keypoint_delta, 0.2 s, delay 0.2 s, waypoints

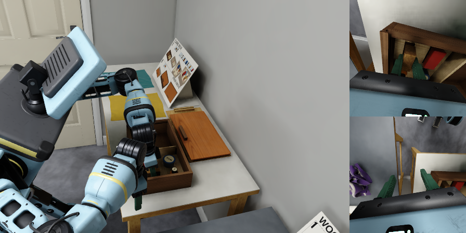R -82 775 615, 1 100 0, -52 0 86, 66. L -26 851 810, 20 98 6, -27 0 96, 25. Base. Camera 920, 4 58 82, 100 -7 0

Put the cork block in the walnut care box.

R499501500 L501508500504501476491501524 B501501500
